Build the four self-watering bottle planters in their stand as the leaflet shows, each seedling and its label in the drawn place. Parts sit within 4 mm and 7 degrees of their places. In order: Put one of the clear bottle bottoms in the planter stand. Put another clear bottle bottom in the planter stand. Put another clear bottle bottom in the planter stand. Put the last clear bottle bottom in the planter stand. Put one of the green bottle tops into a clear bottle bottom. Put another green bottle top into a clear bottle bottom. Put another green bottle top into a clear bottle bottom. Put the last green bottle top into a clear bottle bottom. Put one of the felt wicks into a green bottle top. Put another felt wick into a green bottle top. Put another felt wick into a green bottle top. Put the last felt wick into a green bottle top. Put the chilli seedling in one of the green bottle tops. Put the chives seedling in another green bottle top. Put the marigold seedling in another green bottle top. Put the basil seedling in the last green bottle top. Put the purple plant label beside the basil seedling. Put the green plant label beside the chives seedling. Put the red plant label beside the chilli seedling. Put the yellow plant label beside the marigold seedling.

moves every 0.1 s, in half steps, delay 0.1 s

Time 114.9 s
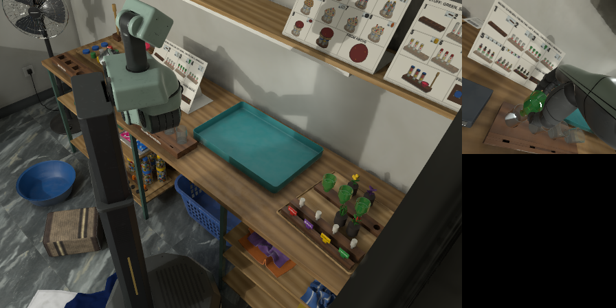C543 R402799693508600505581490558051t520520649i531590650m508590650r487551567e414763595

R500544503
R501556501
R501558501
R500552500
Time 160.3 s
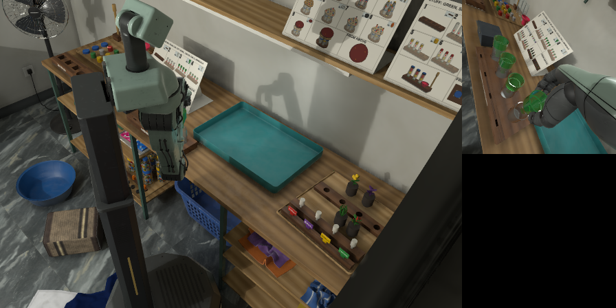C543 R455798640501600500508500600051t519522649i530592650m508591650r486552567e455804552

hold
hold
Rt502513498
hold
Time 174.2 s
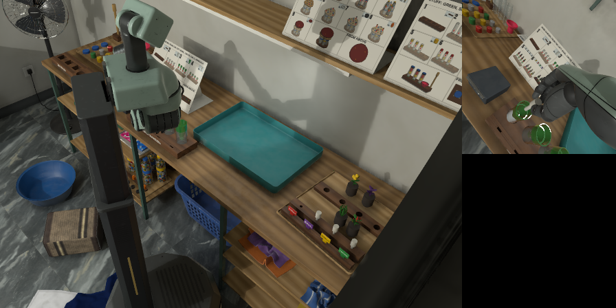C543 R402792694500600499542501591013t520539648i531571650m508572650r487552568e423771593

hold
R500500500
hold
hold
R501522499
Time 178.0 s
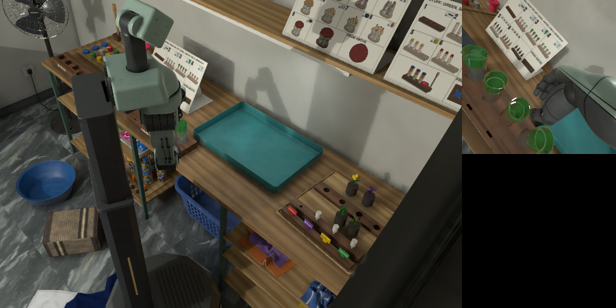C543 R451804657499600501542500591033t520530648i531582650m508582650r487548579e451801559

R586502428
R585502430
R585504430
R585504430
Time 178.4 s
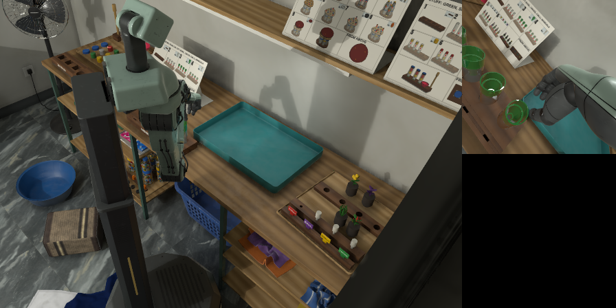C543 R470804641499600500541500591033t520530648i531582650m508582650r487548579e457805547

R584504428
R584504428
R584504428
R582506427
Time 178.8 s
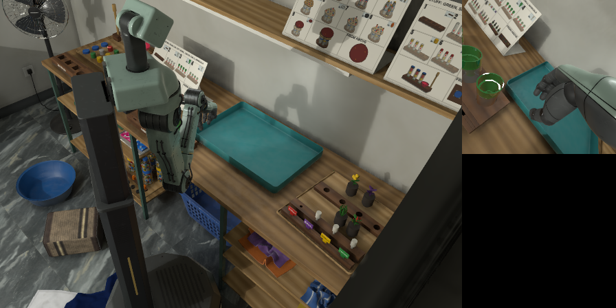C543 R489805625499600500541500591033t520530648i531582650m508582650r487548579e461808536

R581508428
R581508428
R582508427
R582508427
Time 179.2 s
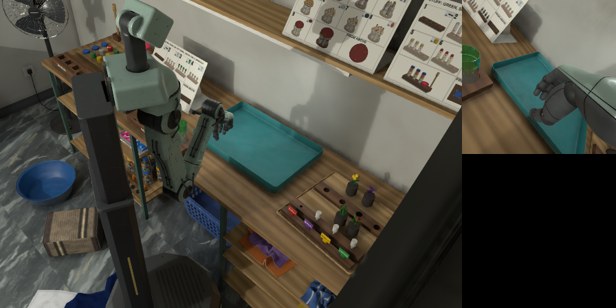C543 R507807609499600500541500591033t520530648i531582650m508582650r487548579e463809529

R575508434
R544506459
R513502488
hold
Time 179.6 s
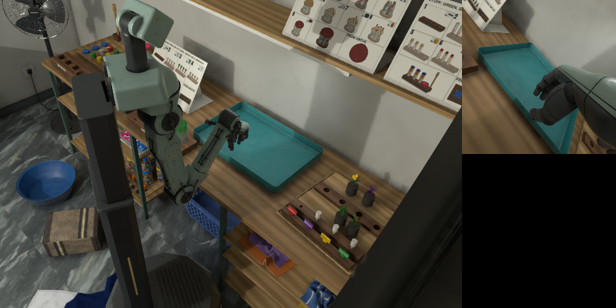C543 R520808597499600500542500591033t520530648i531582650m508582650r487548579e464809527

hold
R537504469
R572508436
R582510424
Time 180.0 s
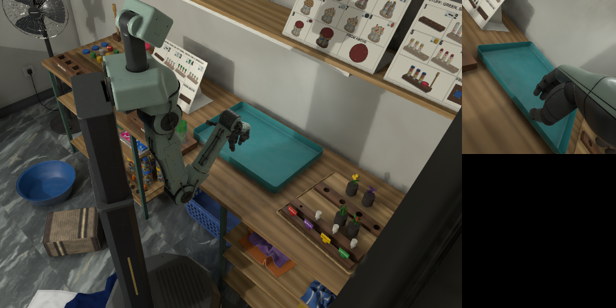C543 R525809593499600500542501591033t520530648i531582650m508582650r487548579e466808527

R581512425
R581512428
R581510428
R581510425
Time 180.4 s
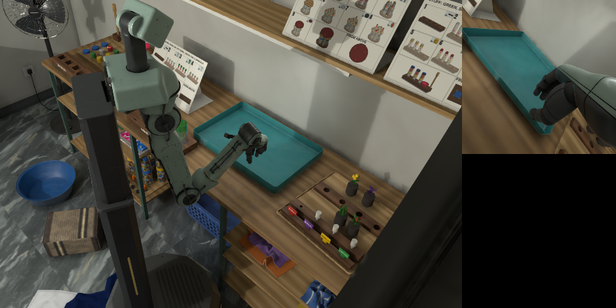C543 R544811577499600500541500591033t520530648i531582650m508582650r487548579e474807525

R581510425
R581512425
R579512427
R579510427
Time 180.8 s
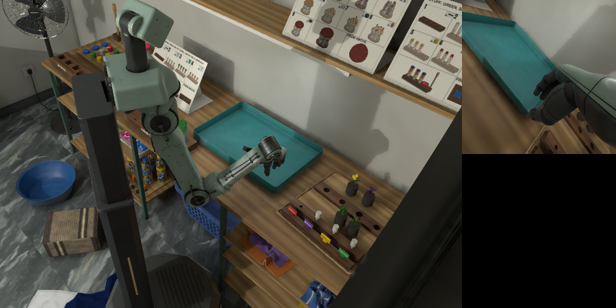C543 R562814560499600500541500591033t520530648i531582650m508582650r487548579e486804522

R579510427
R579510427500502497500
R579508427
R579508427497500497500
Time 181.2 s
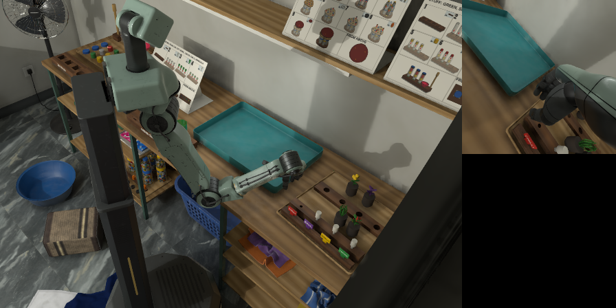C543 R580816544499600501542500591033t520530648i531582650m508582650r487548579e499799516

R579508430
R579508430
R578508431
R565506443
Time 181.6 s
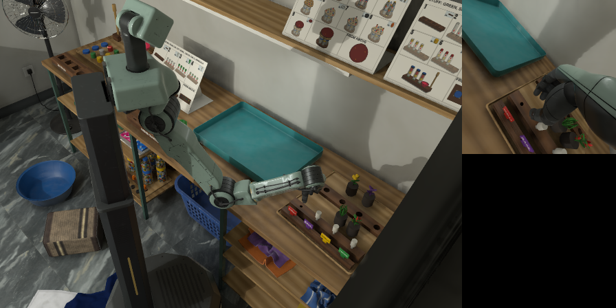C543 R598818528499600500542500591033t520530648i531582650m508582650r487548579e513790509

R547504459
R523502481
R506500495
hold
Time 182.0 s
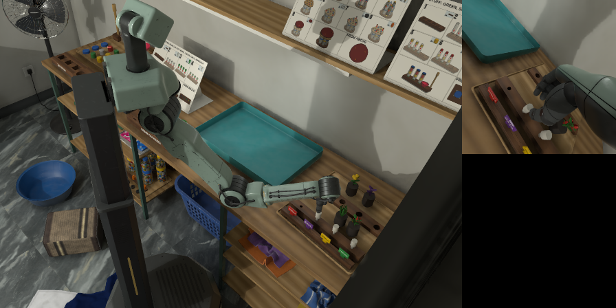C543 R607819520500600500542500591033t520530648i531582650m508582650r487548579e518786506

hold
hold
hold
hold
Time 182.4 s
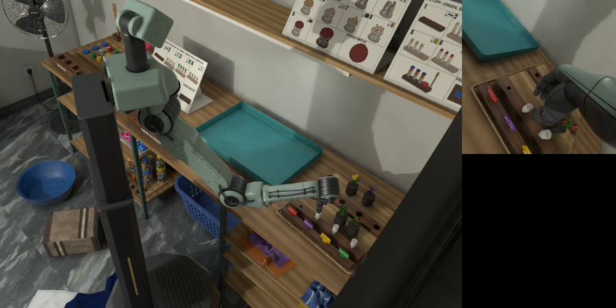C543 R607819520500600499542500591033t520530648i531582650m508582650r487548579e518786506

R499522501
R500546500503500500500t500501500i500499500m500498500
R500552500t500504500i500495500m500495500
R500544500500500500500t500508500i500492500m500492500
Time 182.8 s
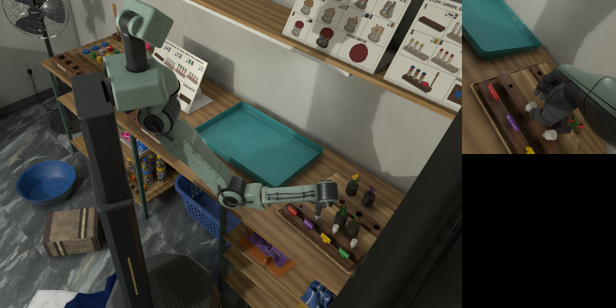C543 R607827520500600501542499591030t520531648i531581650m508580650r487548579e516788506

R500526500t500510500i500490500m500490500
Rt500509500i500495500m500495500
Rt500503500i500495500m500495500
Rt500500499i499499499m500498499
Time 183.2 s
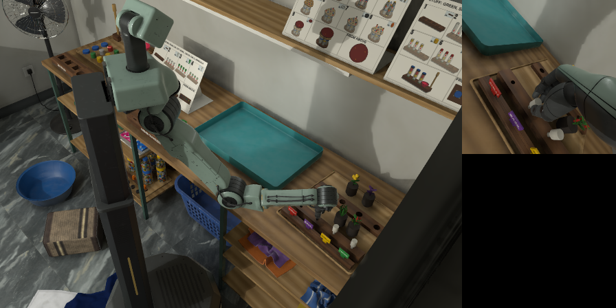C543 R607830520500600500542500591015t520539649i531573650m508573650r487548579e516788506

Rt500504498i499497499m500496498r500500498
Rt501507498r500500496
hold
Rr500500496
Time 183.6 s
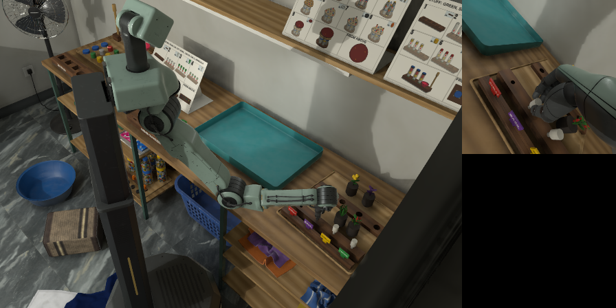C543 R607830520500600500542500591014t520539648i531572650m508572650r487548576e516788506

Ri500497499m499496498r500500497
Rt500506498r500500497
Rm500496499r500501497
hold
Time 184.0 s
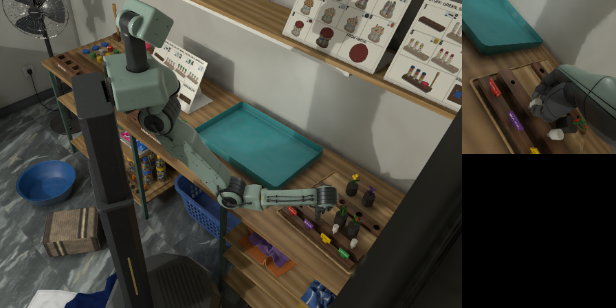C543 R607830520500600500542500591013t520539648i531571650m508572649r487549572e516788506

R499498501r500501497
R500484500
R500468500r500501497
R500458500
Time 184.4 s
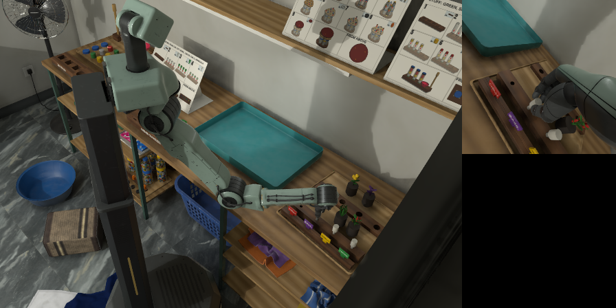C543 R607827520500600500542500591013t520539648i531571650m509572650r487550569e516788506

R496454504
R481456520r499501499
R465462538
R447470554
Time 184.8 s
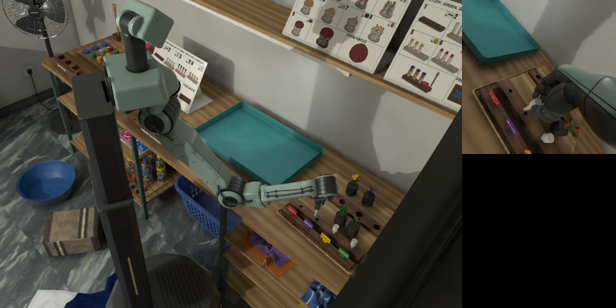C543 R602817524500600500542500591013t520539648i531571649m509572650r486551567e514789508

R438478565
R435484568
R438486565
R447490557
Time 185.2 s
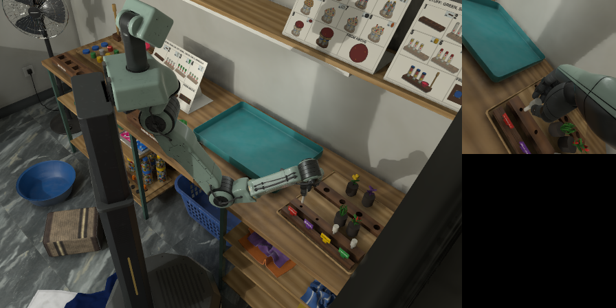C543 R588813539501600500542500591013t520539648i531571649m509572650r486551567e504796515

R460494542
R478498523
hold
hold
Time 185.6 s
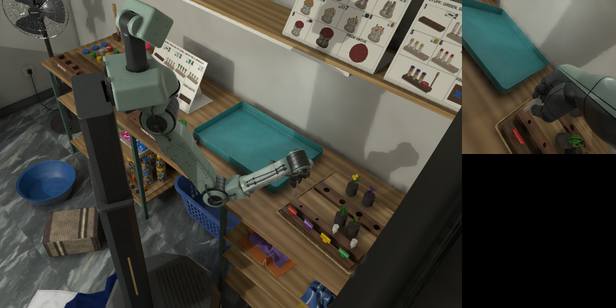C543 R583812545500600500542500591013t520539648i531571649m509572650r486551567e501798517

hold
R478496520
R454492542
R438488557
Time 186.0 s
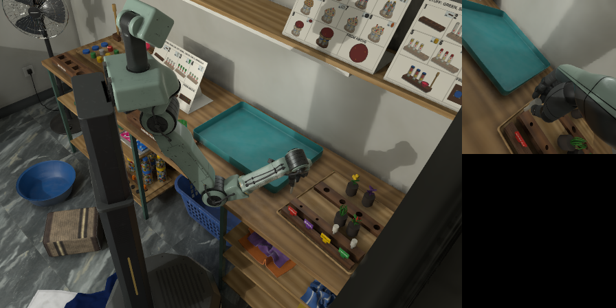C543 R578811549500600500542500591013t520539648i531571649m509572650r486551567e497800519

R428486566
R424486571
R425486572
R426486573
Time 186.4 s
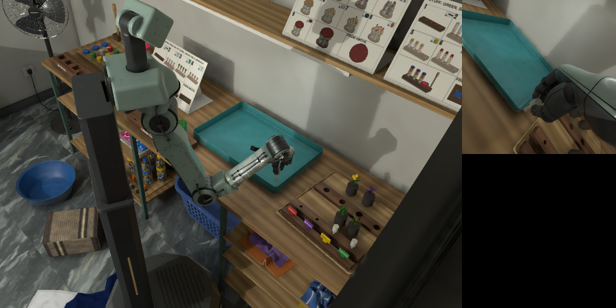C543 R561808564501600500542500591013t520539648i531571649m509572650r486551567e487804524

R425486575
R425486575
R426486573
R426486573
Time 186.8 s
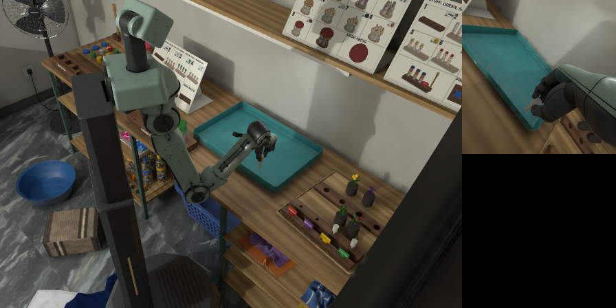C543 R544804581500600500542500591013t520539648i531571649m509572650r486551567e478806528

R426486573
R428488575
R428488575
R426488573
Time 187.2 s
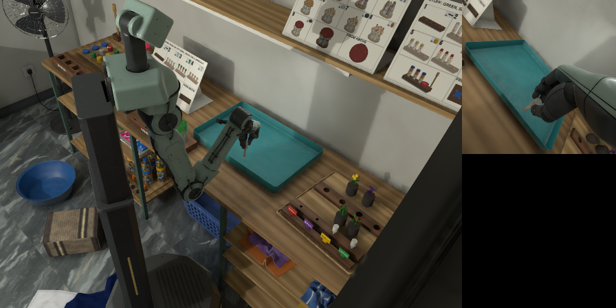C543 R527802598500600500542500591013t520539648i531571649m509572650r486551567e472807533

R425488572503498500500
R423488573
R423488573
R426488573
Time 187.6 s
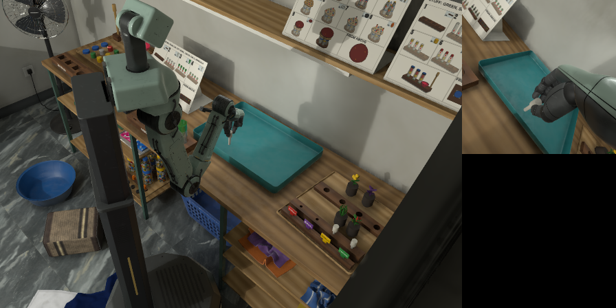C543 R510799614501600500542500591013t520539648i531571649m509572650r486551567e469806538

R425488572
R424488571
R422488569
R419488569t500506499m499495498
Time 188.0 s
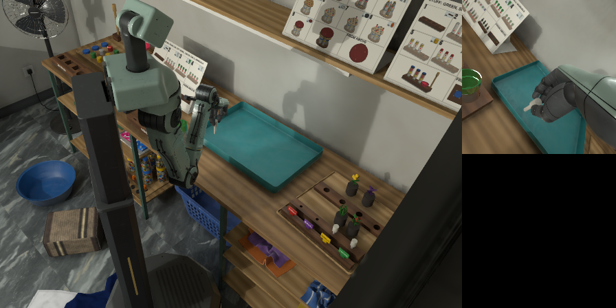C543 R493796630501600500542499591013t520539648i531571649m509572650r486551567e465805548

R419488569
R420488566
R418486565
R417484563
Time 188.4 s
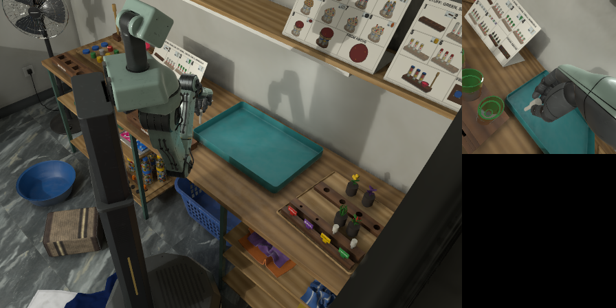C543 R474794645501600500542500591013t520539648i531571649m508571650r486551567e459801559

R417484560
R416484559
R414482557
R411482554
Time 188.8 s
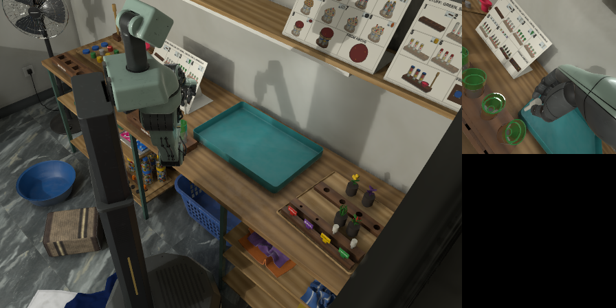C543 R455790658501600500542499591013t520539648i531571649m508571650r486551567e451796570

R410484553500500500500
R409486552
R409488549
R409496546
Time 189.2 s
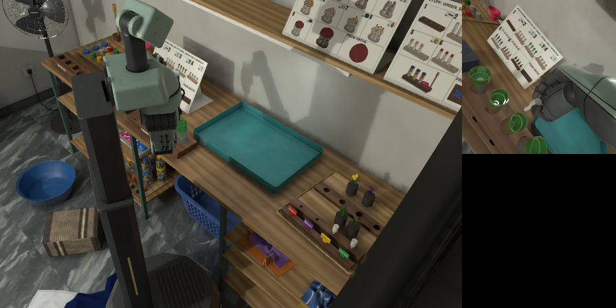C543 R435787669501600499542500591013t520539648i531571649m508571650r486551567e440788579

R412508543
R437524529
R464532514
R487522507
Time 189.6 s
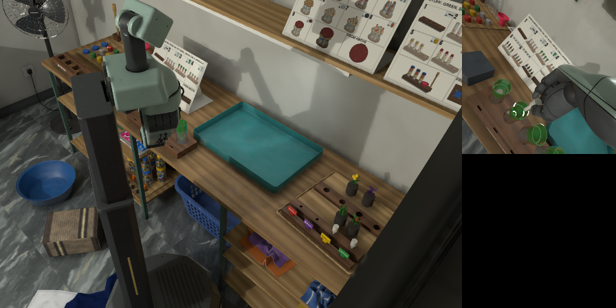C543 R420791676501600499542500591013t520539648i531571649m508571650r486551567e433785582

R499508501
hold
hold
hold
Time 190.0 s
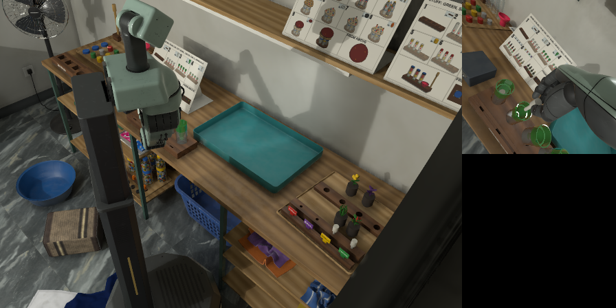C543 R420792676501600500542499591013t520539648i531571649m508571650r486551567e433786581

hold
hold
R501522499501502501500
R502546496
R502558496
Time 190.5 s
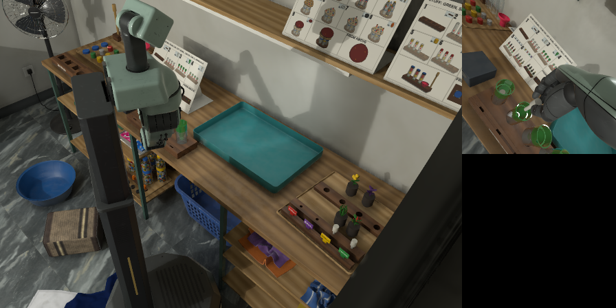C543 R420796676500600501542499591013t520539648i531571649m508571650r486551567e434788578

R500558500
R500552500
R500542500
R500524500
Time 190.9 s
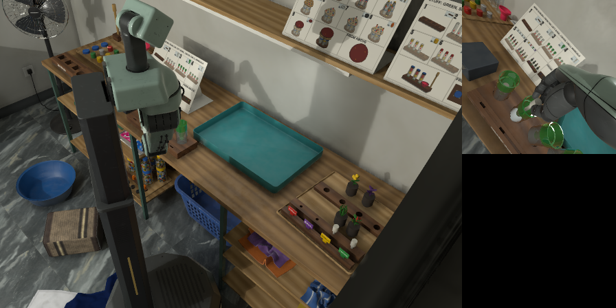C543 R420808676500600500542499591013t520539648i531571649m508571650r486551567e436791574

hold
hold
hold
Rt500503499i500499500m500498499
Rt500499500i500499500m500499500
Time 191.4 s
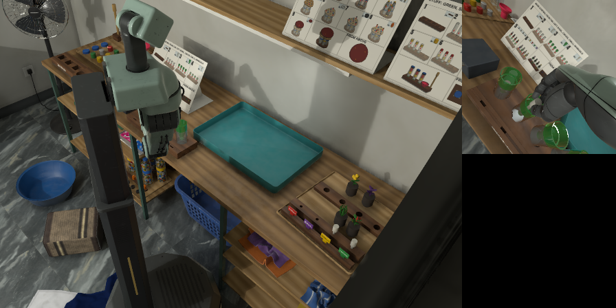C543 R420810676500600501542499591013t520539648i531571649m508571650r486551567e436792573

Ri500501500m500501500
hold
Rt500499500i500502500m500502500
Ri500502500
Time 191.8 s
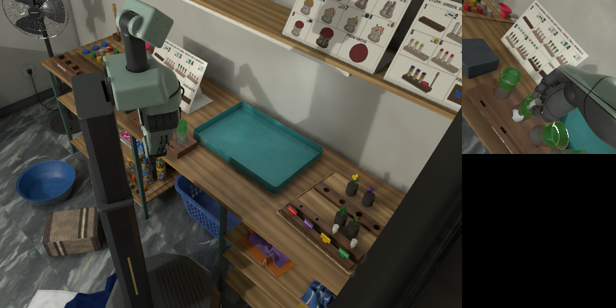C543 R420810676500600501542499591016t520537648i531572650m508572650r486551567e436792573

Rt500496500i500504500m500505500
Rm500504500
hold
Ri500502500
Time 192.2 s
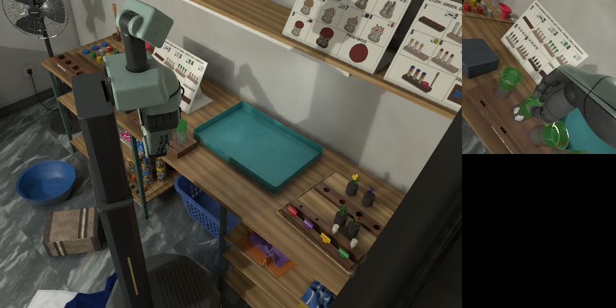C543 R420810676500600501542499591022t520535648i531576649m508577650r486551567e436792573

R503496497500502500500t500498500i500502500r500500501
R513480488500504500500t500494500i500507500m500505500r500498506
R528466474500506500500r501497508
R553470454500510500500t500498501i500504501r501497508
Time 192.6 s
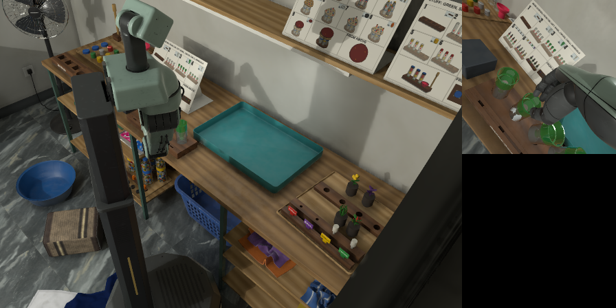C543 R422807674500600501544499590030t520531648i531580649m508579650r486550571e436792573

R575484436500514500500r500499506
R585494430499518499500t500501500r500500504
R585498430497518500500
R583500431497518500500r500500502
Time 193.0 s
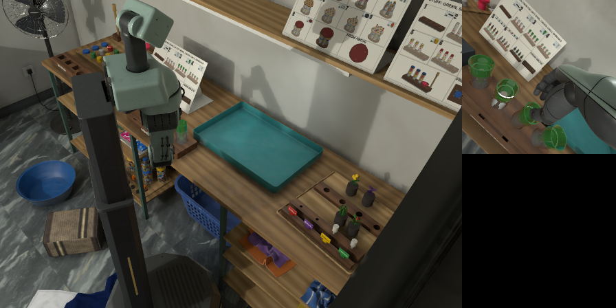C543 R440804659500600502555499583033t520530649i531583650m508582650r487548579e444798563

R585502430499518499500r500500501
R585504430499518499500
R586506428497518500500
R585506430497518500500
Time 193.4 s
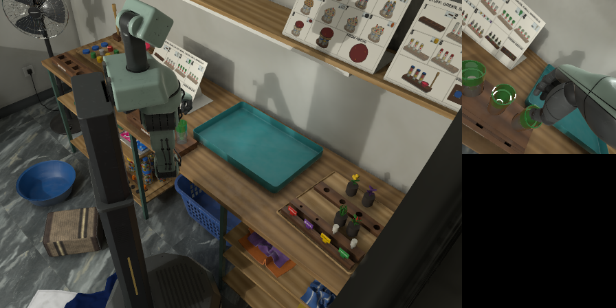C543 R457804645500600502565499576033t520530649i531583650m508582650r486548580e449803555

R585506430499518499500
R585506430497518497500
R585506430497518497500
R585508430499518499500
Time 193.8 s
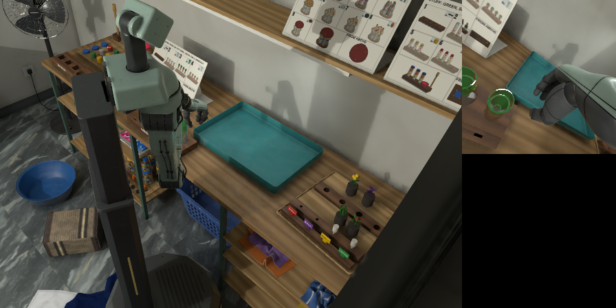C543 R476805630500600501574499567033t520530649i531583650m508582650r486548580e454806544

R586508431499520499500
R586506431499520499500
R585506430499520499500
R585508430499520499500
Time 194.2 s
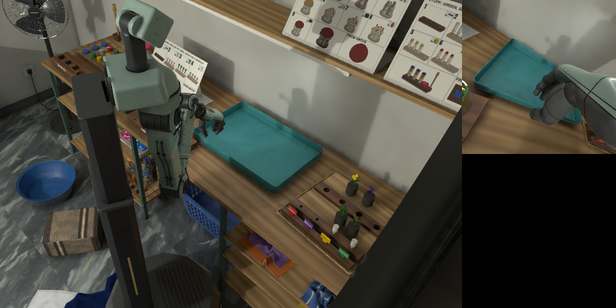C543 R497807613500600501584500554033t520530649i531583650m508582650r486548580e458809531

R585506433499518499500
R586506431499518499500
R586506431499520499500
R586506431497520497500
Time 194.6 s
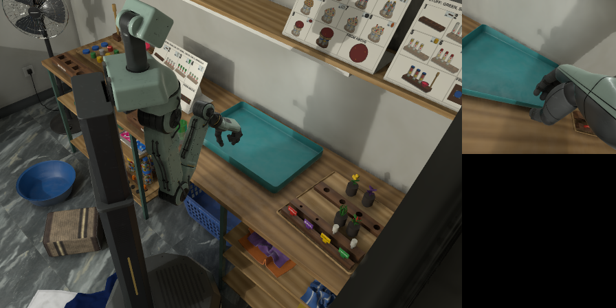C543 R514808599499600501590500543033t520530649i531583650m508582650r486548580e458809527

R588504433497520497500
R588504433499520499500
R580504437499520499500
R550504460
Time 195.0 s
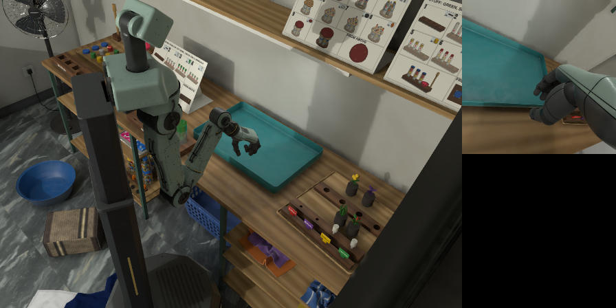C543 R535809583499600501596501527033t520530649i531583650m508582650r486548580e461809525

R518502487
hold
hold
R537502472499510499500
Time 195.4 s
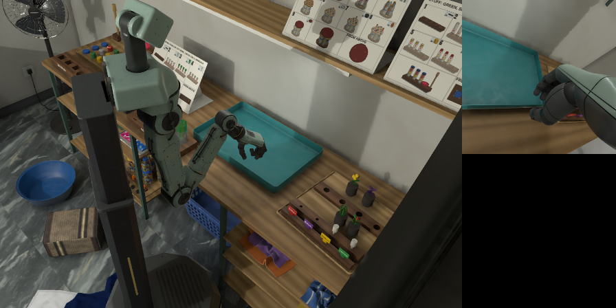C543 R537809581500600500597500526033t520530649i531583650m508582650r486548580e461809525

R574504442500518500500
R589504431500520500500
R589504431499520499500
R585504433499520499500
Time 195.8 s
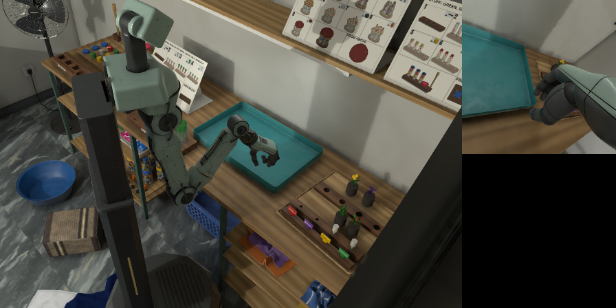C543 R555811568499600500599501512033t520530649i531582650m508582650r486548580e468808527

R583504431500520497500
R584504428500520497500
R585506427499520499500
R585506427499520499500
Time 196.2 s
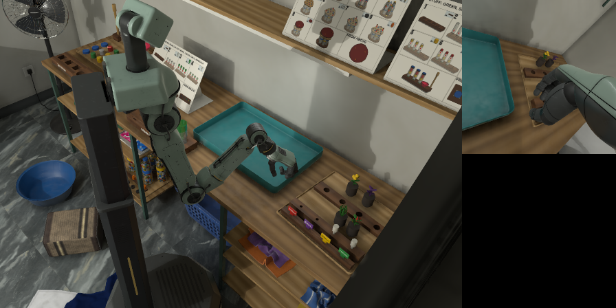C543 R573812552499600501600501497033t520530649i531582650m508582650r486548580e478806527

R582506427499518499500
R581508425499518499500
R579508424500520497500
R578508422499520496500
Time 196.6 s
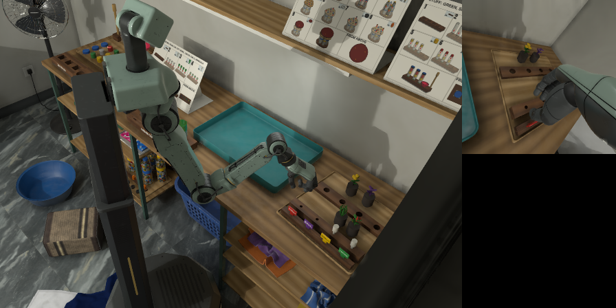C543 R591814536499600501599501483033t520530649i531582650m508582650r486548580e490803525

R577510421497520497500
R574512418499520499500
R573512417499518499500
R571512418499518499500
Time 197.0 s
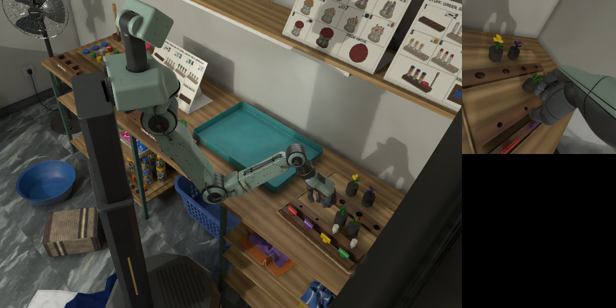C543 R608817518499600500595501469033t520530649i531582650m508582650r486548580e502798520

R568512421500518497500
R554510434499516496500
R539506451497512497500
R519502474
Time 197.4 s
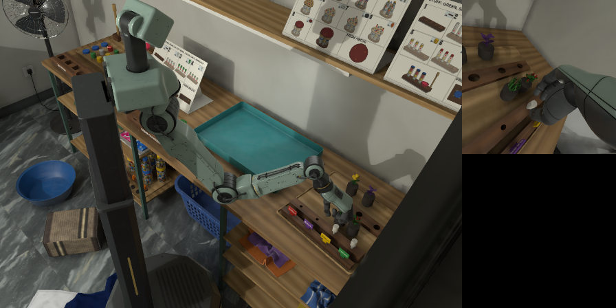C543 R620819504499600500591501459033t520530649i531582650m508582650r486548580e511792516

R506498492
hold
hold
hold
